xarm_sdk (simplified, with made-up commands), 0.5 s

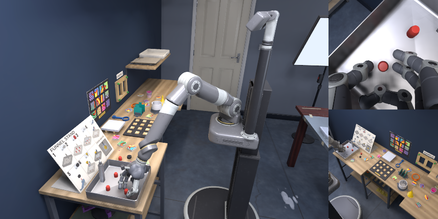R 563 499 29, 36 31 -88, 64 -77 -1, 40, tips 0 -33 176, 30 29 178, 0 30 178, -30 -25 119. Base. Camera 150 1334 951, 22 -88 -43, -97 -25 1
arm.set_servo_cartesian([562.6, 498.9, 29.2, -179.7, -28.0, 39.9])
arm.set_gripper_position(224)
arm.move_thumb(0.0, -33.2, 176.0)
arm.move_index(30.3, 28.6, 178.0)
arm.move_middle(0.0, 30.3, 178.2)
arm.move_ring(-30.3, -25.3, 118.8)
base.move(0.0, 0.0, 0.0)

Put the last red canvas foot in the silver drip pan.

arm.set_servo_cartesian([573.2, 480.2, 72.1, -180.0, -28.0, 38.6])
arm.set_gripper_position(221)
arm.move_thumb(0.0, -33.7, 175.5)
arm.move_index(30.3, 28.9, 178.6)
arm.move_middle(0.0, 30.9, 177.4)
arm.move_ring(-30.3, -25.3, 119.6)
